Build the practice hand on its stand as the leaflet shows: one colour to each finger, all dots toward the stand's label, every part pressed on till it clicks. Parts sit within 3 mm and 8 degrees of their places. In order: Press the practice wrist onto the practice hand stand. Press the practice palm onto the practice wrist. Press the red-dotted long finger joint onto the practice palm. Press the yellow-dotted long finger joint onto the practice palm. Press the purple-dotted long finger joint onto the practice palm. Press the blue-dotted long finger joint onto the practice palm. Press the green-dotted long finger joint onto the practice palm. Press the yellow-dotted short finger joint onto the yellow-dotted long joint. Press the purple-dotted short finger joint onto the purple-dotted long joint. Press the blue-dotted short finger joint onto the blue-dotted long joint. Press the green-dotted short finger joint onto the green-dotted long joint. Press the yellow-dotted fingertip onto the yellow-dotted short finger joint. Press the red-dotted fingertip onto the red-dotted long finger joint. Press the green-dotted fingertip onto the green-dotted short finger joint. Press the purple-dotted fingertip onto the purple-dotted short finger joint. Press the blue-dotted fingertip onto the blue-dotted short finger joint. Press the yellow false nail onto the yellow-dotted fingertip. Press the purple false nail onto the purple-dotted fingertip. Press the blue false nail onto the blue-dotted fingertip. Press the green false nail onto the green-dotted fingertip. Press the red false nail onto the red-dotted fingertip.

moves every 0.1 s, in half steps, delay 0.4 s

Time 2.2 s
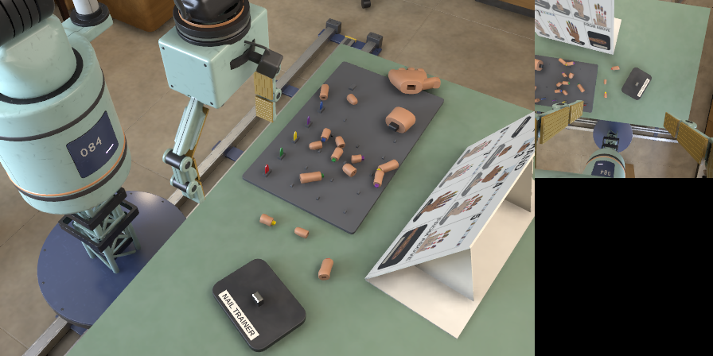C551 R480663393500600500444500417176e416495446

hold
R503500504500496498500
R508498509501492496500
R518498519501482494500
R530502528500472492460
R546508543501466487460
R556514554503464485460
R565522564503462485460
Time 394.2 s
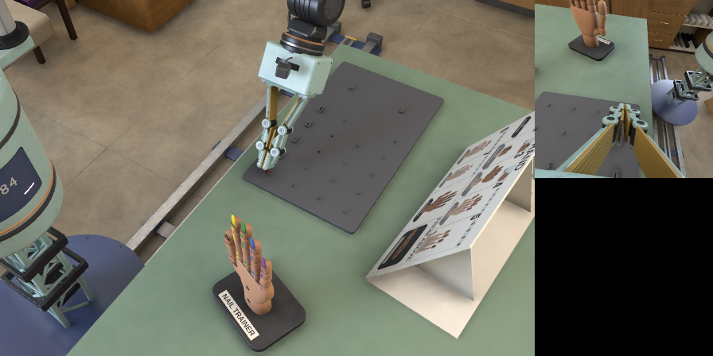C551 R492730450468582453417500557001e480550478

R502474500
hold
R502500500
hold
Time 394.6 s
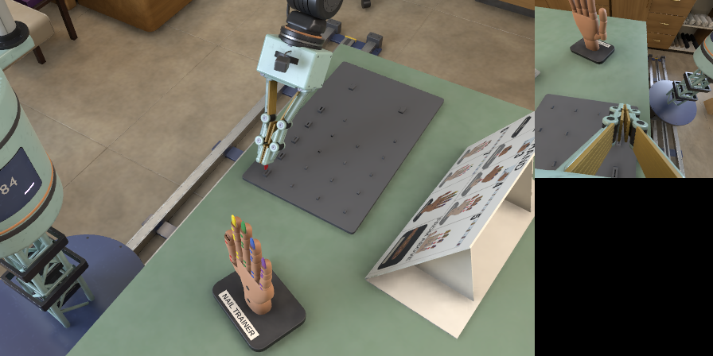C551 R491724450469582453417501556001e476544478

R500502500
hold
hold
B500499500
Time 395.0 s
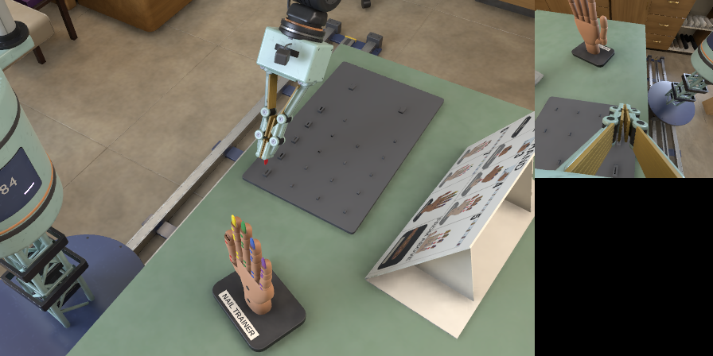C551 R492722450468582453418500557001e476544477

B500492500
B500478500
B500463500
B500451500
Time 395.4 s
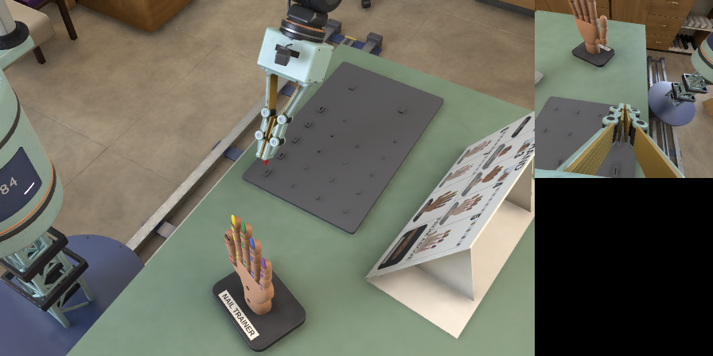C551 R492722450468582453417500556001e476544477

B500446500
B500446500
B500453499
B500464500
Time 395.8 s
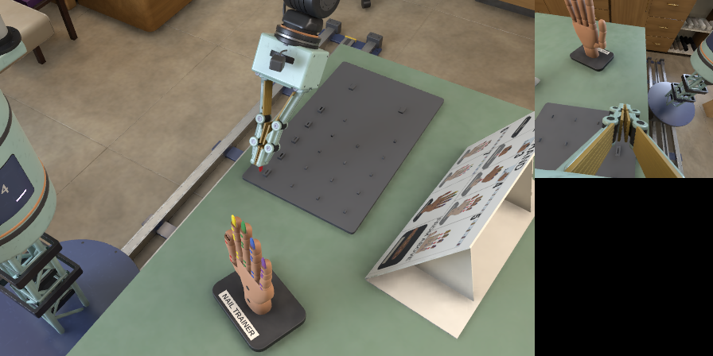C551 R486723441468582452418500557001e469544467

B500479500
hold
hold
hold
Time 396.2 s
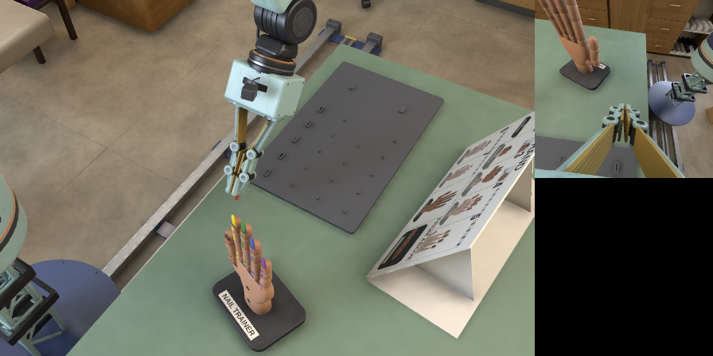C551 R474722423468582453418500557001e458543449

R500500500498500500500
hold
hold
R499488496500494500500
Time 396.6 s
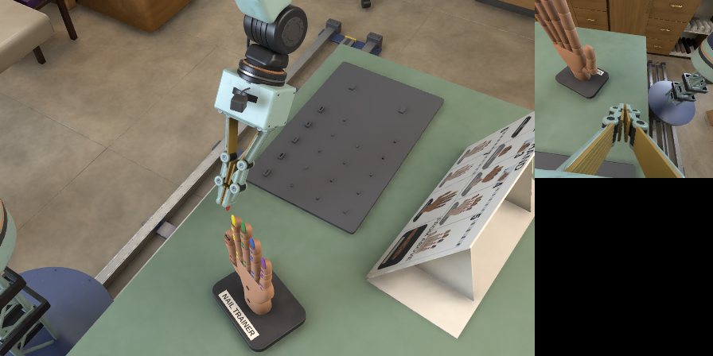C551 R472722421468582453418500557001e457544449

R501474494500488500500
R501454485500476500500
R501442477500468500500
R500434469500464500500
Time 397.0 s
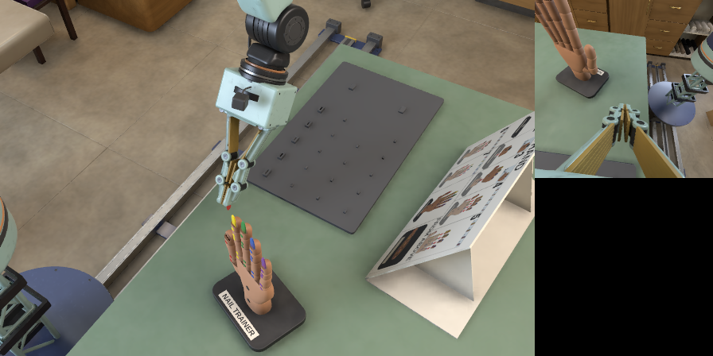C551 R472722421468582452417501556001e456543449

R500436463498462500500
R501440457496460501500
R502446453496460501500
R502450451496462501500
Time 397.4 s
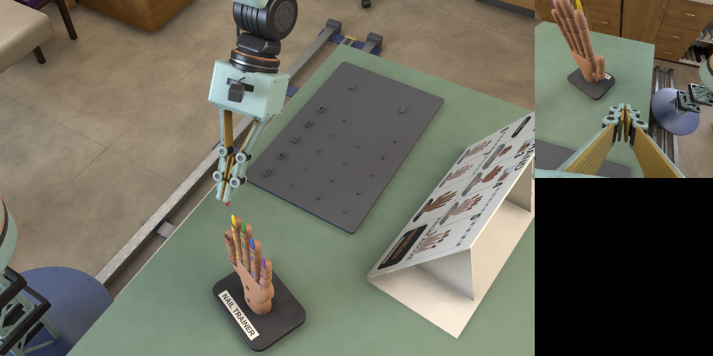C551 R472713417478583448408500540001e448531448

R503456448498462500500
R503462446498462498500
R503468446498460498500
R503474448498460498500
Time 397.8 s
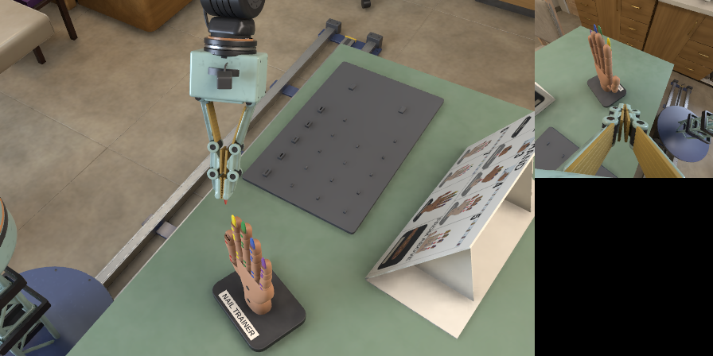C551 R473701408493583444401500513001e439518443

R502480451498460500500
R503486454498462500500
R502492461498462498500
R502498469498464498500
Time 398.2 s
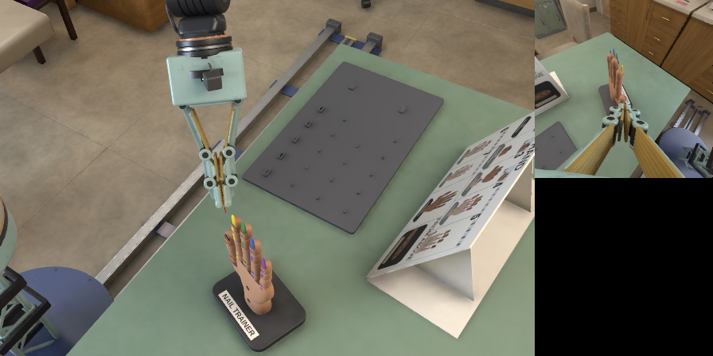C551 R473693397509582444401500484001e431509435

R501504475500466500500
R501504485500476500500
R500504492500486500500
hold
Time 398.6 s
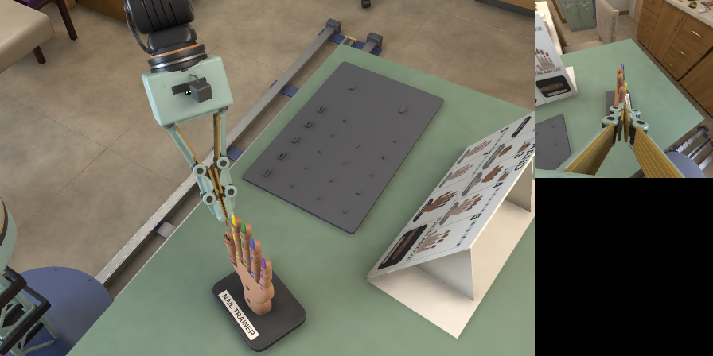C551 R474690388525582448410500457001e429506427

R502502498500498500500
hold
hold
hold
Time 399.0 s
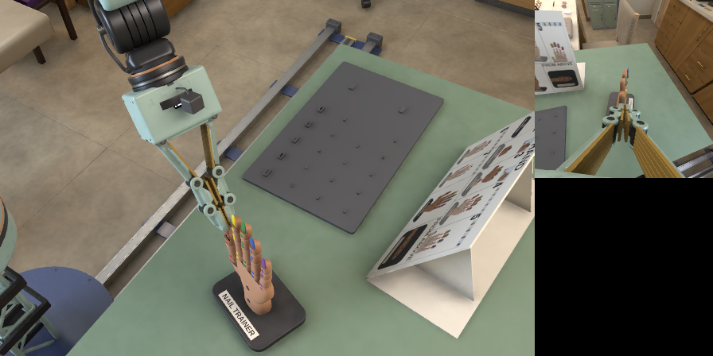C551 R474691385532582453417500444001e429505423

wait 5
R498502502
hold
R499502504502498498500
R498502502
hold
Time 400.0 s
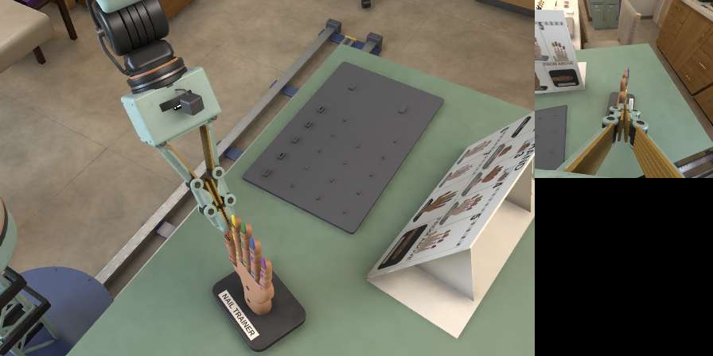C551 R474691385532582453417500444001e429505423

R500504500
R500508500
R500512500
R500512502
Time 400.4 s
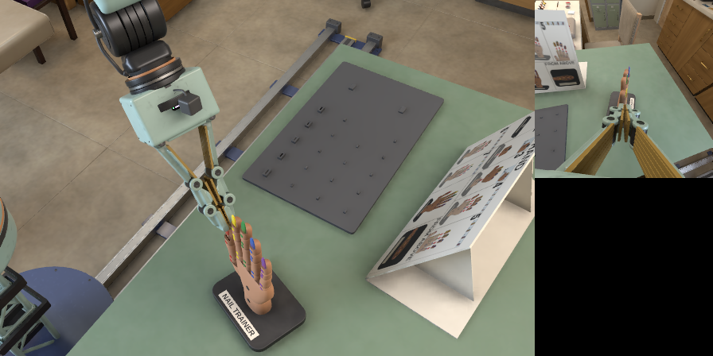C551 R474692385534582454418501443001e429506423

R500510502
R500508502
R500508500
R500508500
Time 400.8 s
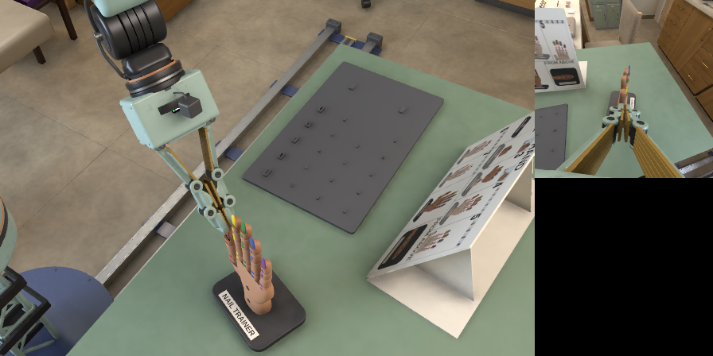C551 R474694385533582454418501443001e431507423

R500508500
R502510500
R502512500
R502514498
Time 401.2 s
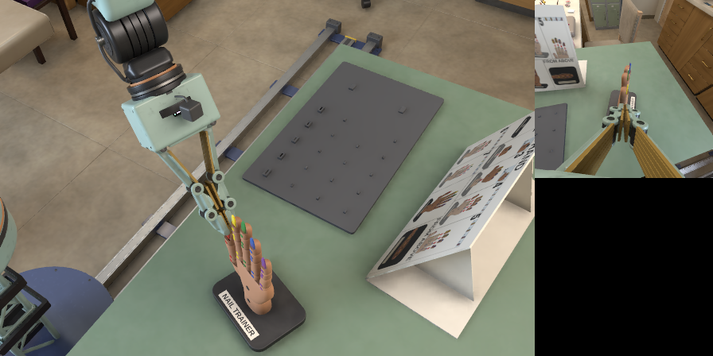C551 R474695386534582454418501443001e433509423

R504518497
R500500500
hold
R500500500
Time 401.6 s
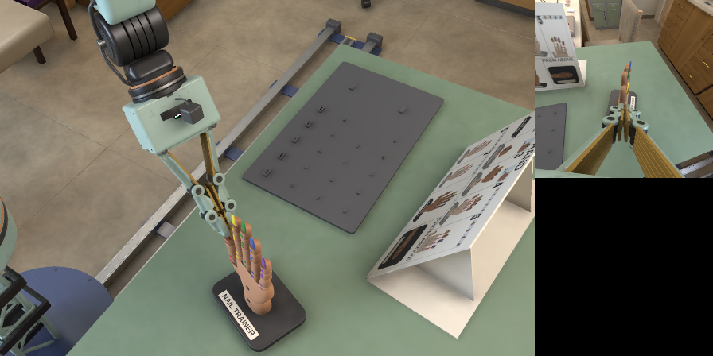C551 R474697386534582454418501443001e434510424

hold
hold
hold
R500500500500500500510
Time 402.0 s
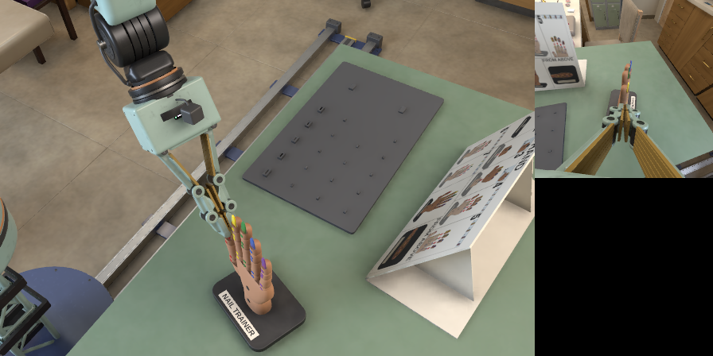C551 R474697386534582454418501443001e434510423

R500500502500500500506
hold
hold
hold
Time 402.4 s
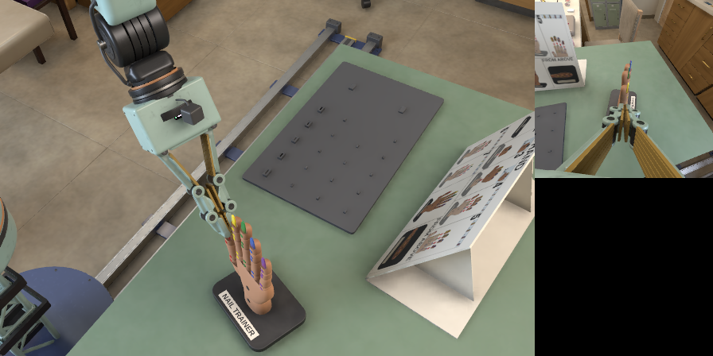C551 R474697386534582454418501443001e434510424

hold
R500492500
R500482498500500500540
R500468498500500500540
R500458500500500500540
R500448500500502500540
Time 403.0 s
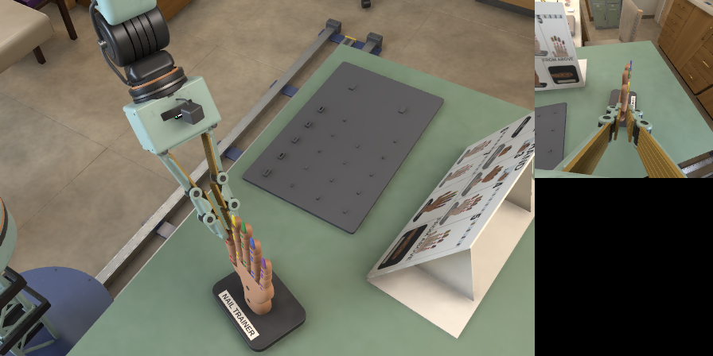C551 R474696386534582454418501443012e433510424

R498442500500502500540
R500430500500500500540
R500418500500500500532
R500414500
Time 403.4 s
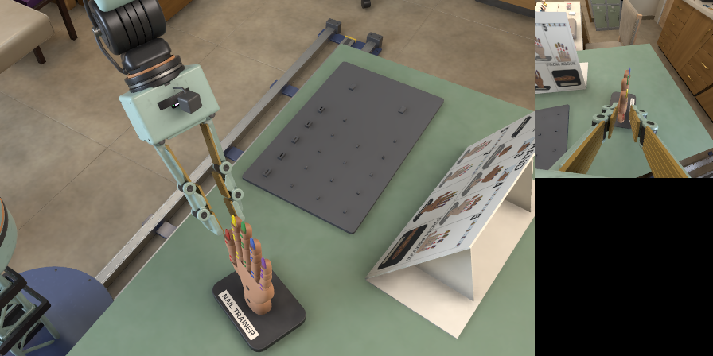C551 R474688386534582454418501443043e425502423

R502422500
R502448500
R502472500
R502492500
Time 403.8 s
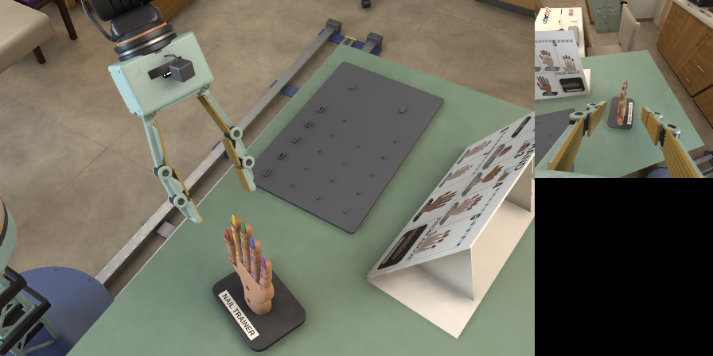C551 R474672386534582454418502443090e409490420

hold
hold
hold
R502498498500500502500
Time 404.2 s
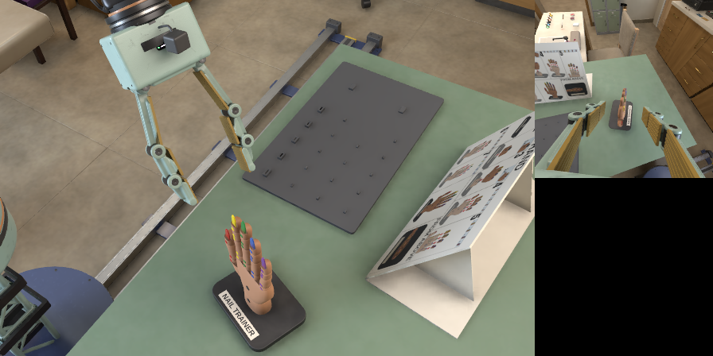C551 R474664386533582454418502443090e401486420

R505492493503500504500
R509490486508500507500
R514490481510500508500
R519494474512500510500
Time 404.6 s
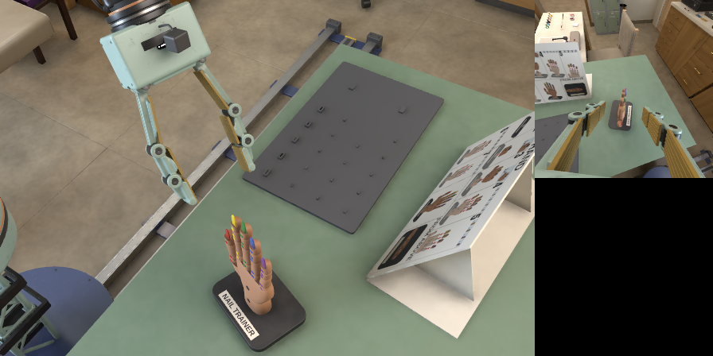C551 R474664386533582454418501443090e401486420

R524502470514500509460
R529514463517500511460
R533526460517500513460
R530528467514500509460
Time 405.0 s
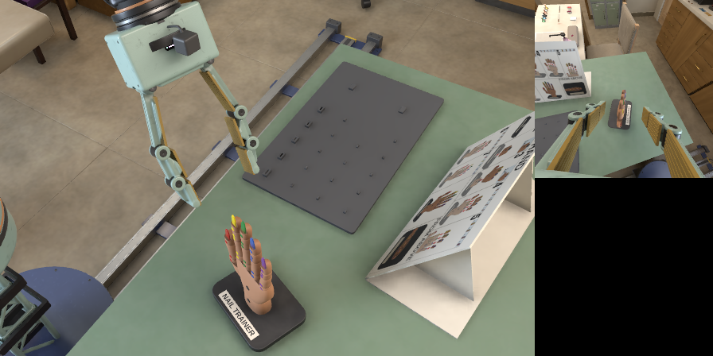C551 R477662382528587459418500443090e399484414

R518520480509500506464
R507510492
R504506497502498500500
R502504498
